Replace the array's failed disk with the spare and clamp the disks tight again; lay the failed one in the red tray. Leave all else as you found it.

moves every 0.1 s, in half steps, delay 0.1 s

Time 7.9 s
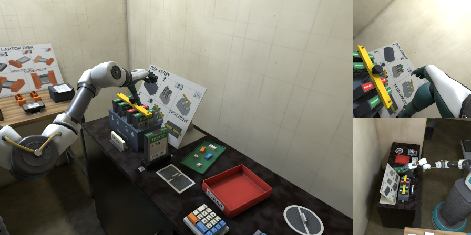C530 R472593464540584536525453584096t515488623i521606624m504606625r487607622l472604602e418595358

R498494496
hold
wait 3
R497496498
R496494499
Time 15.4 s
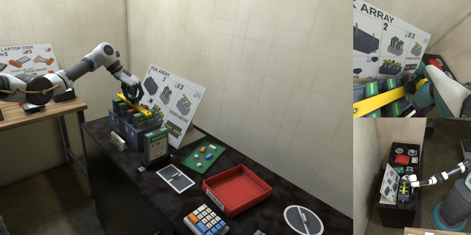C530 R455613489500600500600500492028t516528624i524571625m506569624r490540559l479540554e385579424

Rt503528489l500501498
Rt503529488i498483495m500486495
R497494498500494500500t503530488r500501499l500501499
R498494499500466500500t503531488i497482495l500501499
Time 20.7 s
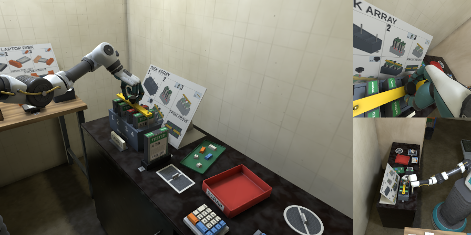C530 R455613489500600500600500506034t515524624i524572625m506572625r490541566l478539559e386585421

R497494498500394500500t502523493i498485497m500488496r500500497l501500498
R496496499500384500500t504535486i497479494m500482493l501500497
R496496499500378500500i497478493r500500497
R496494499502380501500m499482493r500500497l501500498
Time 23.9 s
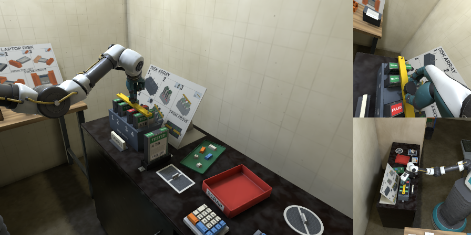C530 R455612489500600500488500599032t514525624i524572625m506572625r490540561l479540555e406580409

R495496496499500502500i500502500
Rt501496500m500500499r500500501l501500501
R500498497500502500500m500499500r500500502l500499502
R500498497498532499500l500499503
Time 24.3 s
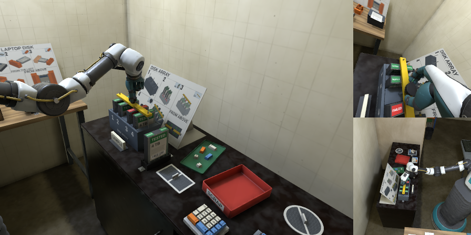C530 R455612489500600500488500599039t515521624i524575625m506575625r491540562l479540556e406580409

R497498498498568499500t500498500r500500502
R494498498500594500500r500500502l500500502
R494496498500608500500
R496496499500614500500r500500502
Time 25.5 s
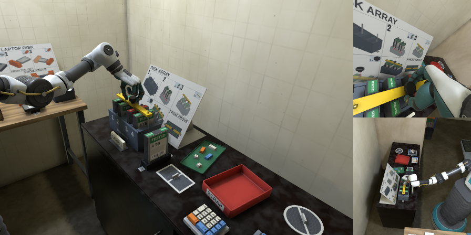C530 R455612489500600500600500497034t515522624i524571626m506571625r491540566l479539560e386582423

R496496495500410500500t500499500i499498500m500499500
R498496496500394500500t501507498i500493499m500494499r499500499l500500499
R498496499500384500500t502518494i499487497m499488496r500500497l500500497
R496496499500380500500t503529490i498481495m499485494r500500497
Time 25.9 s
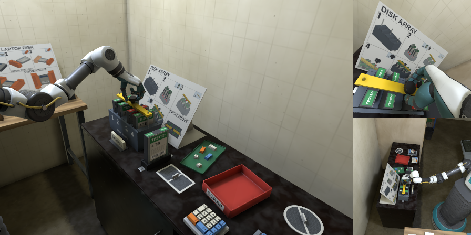C530 R455612488500600499582500557030t515526624i524572626m506570625r490540566l479539559e392592412

R494496498502382501500t502526491r500500497
R494494498502388501500t503526491i498481495m500486495r500500497l501500498
R494494498500398503500t502518495i499487497m500490497r500500498
R493494500500424503500t501505498i500496499m500497499r500500501l500500501
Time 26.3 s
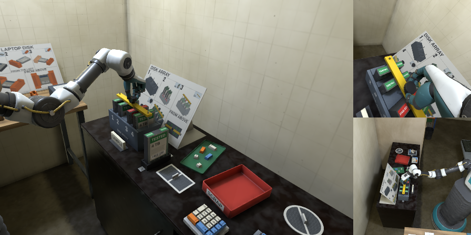C530 R456612488501600500517500599027t514528623i523571626m506569625r490540562l479539556e403585408

Rt501499500i500502500m500501500
R491496496500522500500t501497500i500504500m500504500
R491496496500570500500t501497500i500504500m500504500
R492496497500600500500t501498500
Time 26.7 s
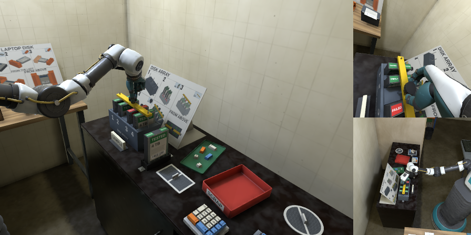C530 R455612488500600500505500600034t514525623i523574626m505572625r490540563l479539557e403586407

R496496499500612500500i500501500
R497498500500616500500
R497498500500620500500
R497498500498618499500m500499499
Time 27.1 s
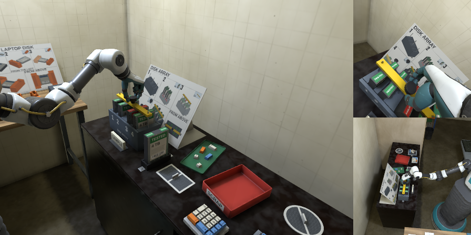C530 R455612488499600500573500568037t515523623i523575626m505574625r490540563l479539557e391592412

R497496500498616499500t500499500r500500501
R497494500498598499500t500502501i500495500m501496501r500500503l500500502
R496494499498568499500m501497501
R497494498498522499500t500503501i500495500m501496501
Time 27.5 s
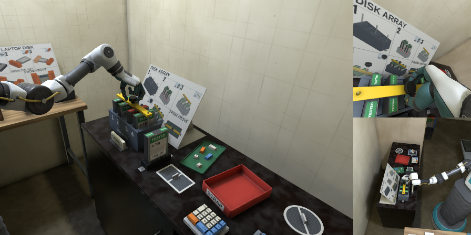C530 R455612489499600500600501503034t515524624i523573626m506572625r490540565l479539558e386581423

R498496496498468499500t500501499i500498499m500498499
R496496495498428499500t501513496i499492498m500493497r500500498l500500499
R495496496500404500500t503525491i499487496m499488495r500500497l500500497
R497496498500390500500t503532488i498482495m499485494l501500497
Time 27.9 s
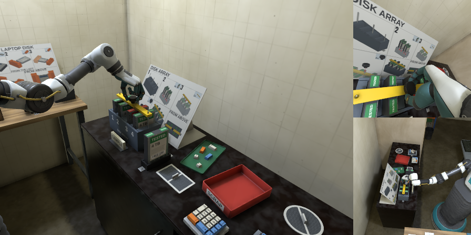C530 R455612488500600499596500528029t515527623i523572625m506570625r490540565l479539559e388589417

R497494498502382501500t503532487i498480494m499484494r500500497
R496494499502380501500t503533487i498479494m500483494r500500497l501501498
R496494499502382501500t503530488i498480494m500484494l500500498
R496494499502388501500t503528490i498482495m500486495r500500497l500500498
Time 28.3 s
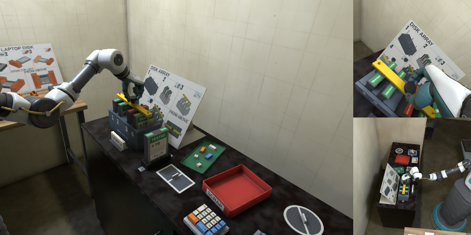C530 R455612488500600499547501588027t515528623i524571625m505569625r491540561l479540555e399590408

R494494498502406501500t502516496i499490498m500492498r500500499l500500499
R494494498502432501500t500502500i500499500m500499500r500500501l500500501
R492494497502462501500t500498500i500502500m500502500
R492494497500484503500t501497500i500504500m500504500
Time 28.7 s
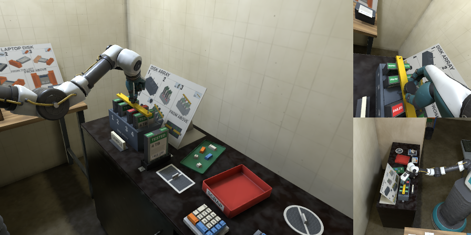C530 R455612489501600500492500600030t514526624i523572625m505570625r491540561l479540555e405580409

Rt501497500i500504500m500504500
Ri500502500
R497498498500500500500i500499500
R498498499500504500500t500496500m501500500r500500502l500500502
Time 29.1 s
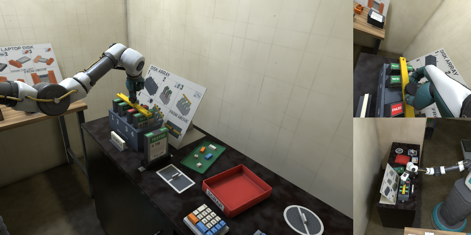C530 R455612488500600500488500599037t515524624i523576625m505574625r491540561l479540555e406579409

R498498499498534499500m501500500r500500503
R497496498498572499500t500496500r499501503
R494496498500598500500m500501500r500500502l500500502
R493496500501608498500i500501500r500500502
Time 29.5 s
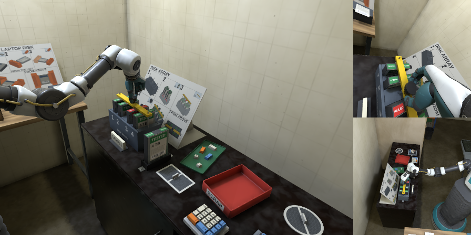C530 R455612488500600499520501598040t515520624i523574625m506574625r490540564l478540557e401588407

R494496501501614498500
R497496500498618499500
R497496500498618499500l501499501
R497496500498616499500
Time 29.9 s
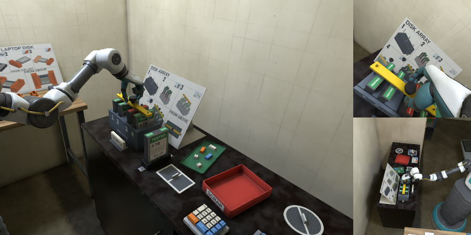C530 R455612488499600500583501556041t515519624i523575625m506575625r490540566l478540559e390590415

R497496500498604499500t500504500i500496500m500495500
R497494500500574497500
R496494499500534497500t500504500i500496500m500495500
R497496498498478499500t500503500i500495500m500496500
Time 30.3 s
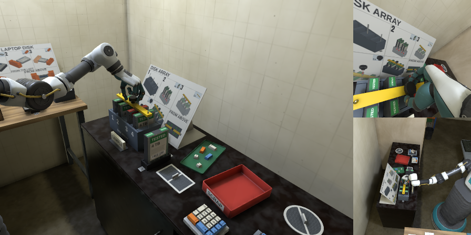C530 R455612489500600500600500497035t515522624i523572625m506571625r490540566l479539560e385580424

R496496495497434500500t500503500i500499500m501500500
R496496495500408500500i500498500m500498499
R495496496500392500500t501514497i499492498m500493497r500501498l500501498
R496496499500384500500t503527491i499484496m499486495r500500497l500500497
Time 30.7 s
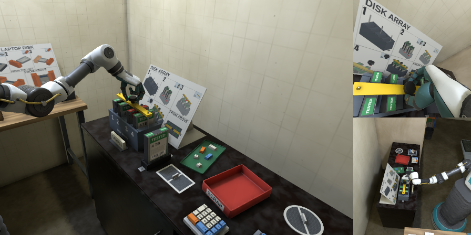C530 R455612488500600500591500541032t515525624i524572626m506570625r490540566l479539560e390591414

R496494499500378500500t503531488i498481494m500483493
R496494499502380501500t503528489i498482495m500485494r500500497l501500497
R494494501500386503500t503527490i498481495m500484494r500500497
R493494500500400503500t502517495i499488498m500490497r500500499
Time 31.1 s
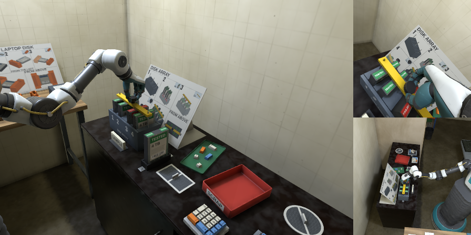C530 R456612488501600499532500595027t514528623i524571625m506568625r491540562l479539556e401588407

R491494498502428501500t501504499i500497500m500498500r500500501l500500501
R491494498502470501500t501499500i500502500m500502500r500500502
R491494498499528502500t501497500i500504500m500504500
R492496497499574502500t501497500i500505500m500504500
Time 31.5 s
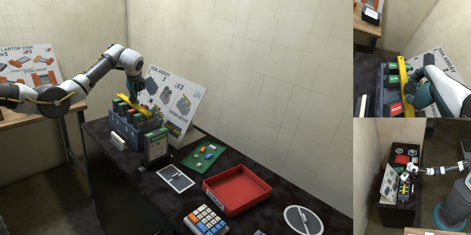C530 R456612489501600500495500600031t513525624i524572626m505570625r491540563l479539556e404583408

R492496497500600500500i500503500
R496498499500612500500i500500499
R497498500500618500500i500499500
R497498500500622500500m500500499
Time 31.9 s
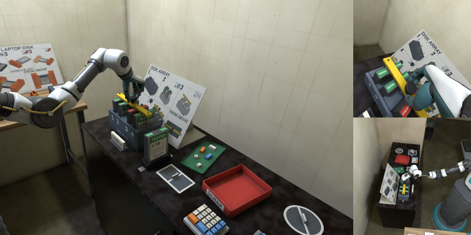C530 R454612488500600500559500581037t514523624i524575625m505574625r491540563l479539556e394592410

R498496499498618499500t501498500r500500501l500500501
R497494500498616499500m501500500
R497494500498596496500t501503501i500494500m501496501r499500503l500500503
R496494499498566496500t500503501
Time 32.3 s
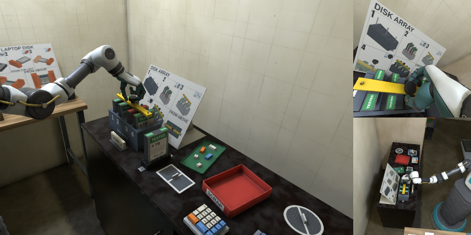C530 R455612489499600500599501515038t515522624i524575626m506574625r491540564l479539557e386583422

R498494496498518499500t500504500i500494499m500495500
R498496496500464500500i499497499m500498499
R496496495500426500500t501510497i499494498m500495497r500501498l500500498
R496494495500402500500t501518495i498490498m500492497r500500497
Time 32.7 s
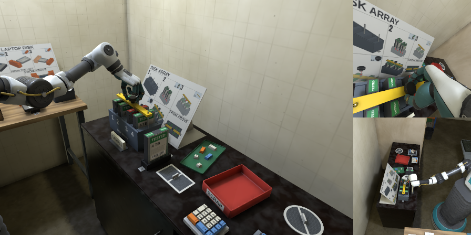C530 R455612489500600500599500513031t516525624i524570625m506571625r490540566l479539560e387586419

R496494495500388500500t501526491i498485496m500487495l501500497
R497494498500382500500t502529489i498482495m500485495r500500497
R497494498500378500500t501527490r500500497l501501497
R497494498502382501500
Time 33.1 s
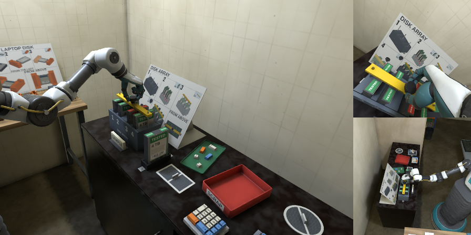C530 R455612488500600499563501578028t516528623i524570625m506570625r490540562l479539556e396591409

R497494498502388501500t501524492i497484496m500486496r500500497l500500498
R497494498502408501500t501512497i499492498m500493498r500500499
R495494496502436501500t501500500i500501500m500499500r500500501l500500501
R494494498502466501500t501498500i500503500m500502500
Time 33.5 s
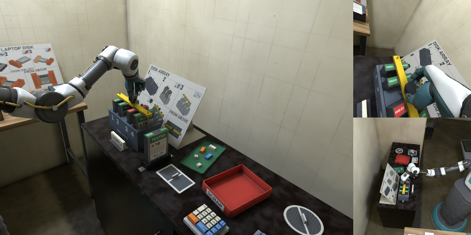C530 R455612488501600500498500600029t514527624i524570625m506570625r490540560l479540554e405581409

R494494498500486500500t501497500i500504500m500504500
Rt501497500i500504500m500504500
Ri500502500
Rt500496500m500500499r500500502l500500501
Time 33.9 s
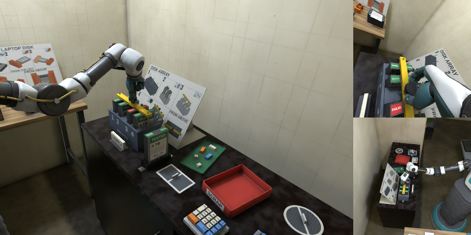C530 R455612488501600500488500599036t515524624i525575625m506575625r490540561l479540555e406580409

Rm500499500l500499502
Rt500497500r500500502l501499503
Ri499500500r500500502
R498496499r500500502l500500502
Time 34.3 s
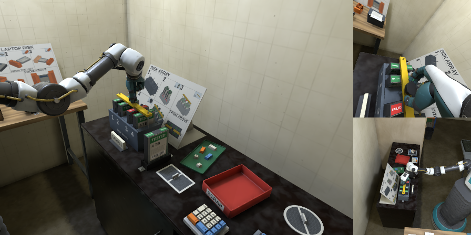C530 R455612488500600500488500599040t515520624i524575625m506574625r490540564l479539558e406579409

Rt500499500r500500502
Rm500501500l500500501
R497496498
hold
R497496498500506500500
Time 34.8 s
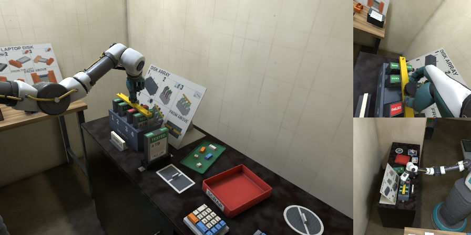C530 R455612489500600500488500599041t515519624i524575625m506575625r490540566l479539559e406579410

R497496498500536500500
R495496496500572500500
R494496498500596500500
R493496500500606500500
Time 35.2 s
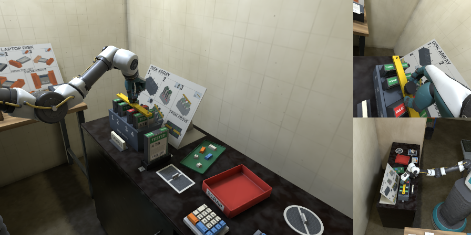C530 R455612488500600499529501596041t515519624i524575625m506575625r490540566l479539559e401588407

R494496501500612500500
R494496501500618500500
R496496502498618499500
R496494502500616497500
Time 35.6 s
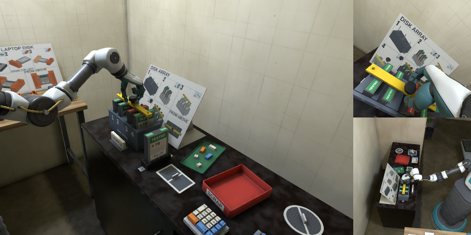C530 R455612488499600500588501547041t515519624i524575625m506575625r490540566l479539559e390590415

R497494500500604497500t500504501i500495500m500495500
R496494499498574499500
Rt500504500i500495500m500495500
R498496496498478499500t500501500i500499500m500499500
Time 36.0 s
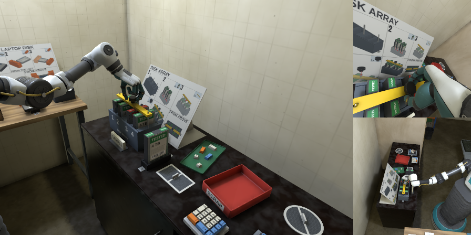C530 R455612489500600500600500496034t515523625i524572626m506571626r490540566l479539559e386580424

R498496496498436499500t501511497i499494499m500495498r500500499l500500499
R496498495500406500500t502524493i499488497m500489496r500500497l501500497
R497496498502392501500t503533488i498482495m500484494
R497494498500382500500t502530489r500500497l501501497
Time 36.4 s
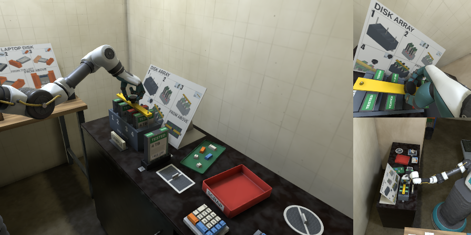C530 R455612488500600500587500550028t516527624i524571625m506569625r490540564l479539557e390590415

R497494498500378500500i498481495m500484494r500500497l501500497
R496494499500380500500t502526491i498483495m499485495r500500497l500500498
R496494499502388501500t502522492i498486496m499488496r500500497l500500498
R494494498502402501500t501514496i498491498m500492498r500500499
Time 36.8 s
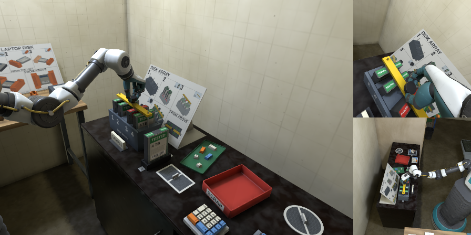C530 R455612488501600499523501597028t515527624i524570625m505569625r490540560l479539554e401588408

R494494498502428501500t501504500i500498500m501498500r500500501l500500501
R494494498500468503500t501499500i501502500m501502500
R494496498500528503500t501497500i501504500m501504500
R492496497499574502500t501494500i500506500m500505500r500500501
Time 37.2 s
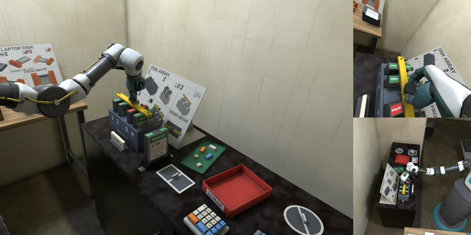C530 R455612489500600500500500600033t515525624i525572625m506572625r490540561l479539555e405583408

R492498497500602500500t500494500i499504500m500505500r500500502l500500502
R496496499500612500500i499501500r500501503
R497498500500618500500m500500499r500501503l501499502
R497496500500620500500m500499500r500500502l500500502
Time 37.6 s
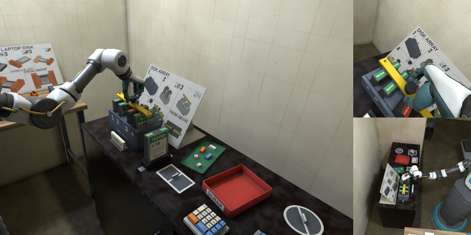C530 R455612488499600500567500575042t515519624i524576626m506576625r491540564l479539557e394592410

R497496500498620499500i500499500r499500502l500500502
R497494500498616499500
R497494500498596499500t500505500i500495500m500495500
R496494499500566497500i500495500
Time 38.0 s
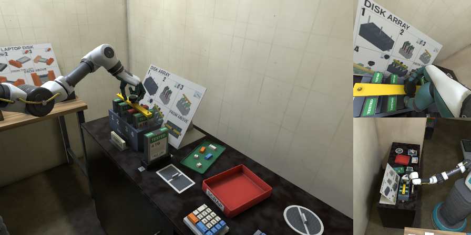C530 R455612489499600501600501508040t515520624i524574626m506574625r490540566l478539559e386583422

R497496498498518499500i500494500m500495500
R497496498498462499500t500504500i500499500m500496500
R498496496498424499500t500508499i499495499m500496499r500500499
R496496495500402500500t502520494i498489497m500491496r500500497l501501498
